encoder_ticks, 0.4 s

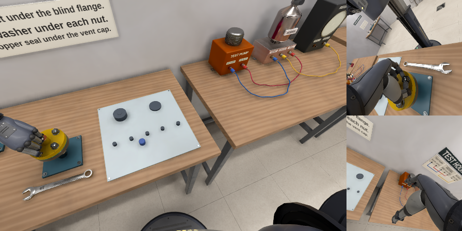R joints 132 60 -86 102 -86 97 -138, 479 -293 508, 0 0 -100, 100 0 0, 96, tips 15 -12 123, 21 106 124, 4 106 125, -13 107 122, -28 104 102. L joints 83 72 -99 85 125 -87 -121, 431 395 109, 9 -6 -99, 59 81 0, 7, tips 19 -31 107, 18 -60 109, 7 -45 63, -10 -42 56, -22 -41 51. Torso joints 748. Camera 124 -13 606, 60 -10 -79, -17 -99 0
3546,2726,1070,3204,1069,3156,482,96,15,-12,123,21,106,124,4,106,125,-13,107,122,-28,104,102,2997,2862,926,3010,3474,1059,672,7,19,-31,107,18,-60,109,7,-45,63,-10,-42,56,-22,-41,51,748

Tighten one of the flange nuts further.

3546,2725,1070,3204,1069,3156,483,96,15,-12,123,21,106,124,4,106,125,-13,107,122,-28,104,102,2994,2839,929,2995,3455,1015,609,0,19,-52,95,23,-39,94,7,-45,62,-11,-42,56,-21,-41,51,748
